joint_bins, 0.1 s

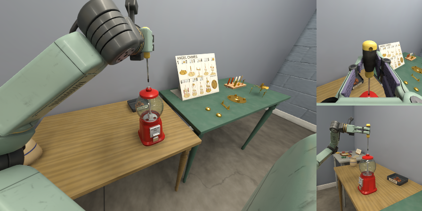R joints -37 105 36 122 114 73 -55, 632 -260 498, 75 -65 -9, -65 -76 1, 31. Torso joints 618. Base. Camera 231 -49 521, 70 -46 -55, -55 -83 0

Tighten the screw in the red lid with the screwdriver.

128 120 127 127 120 120 141 40 128 128 128 128
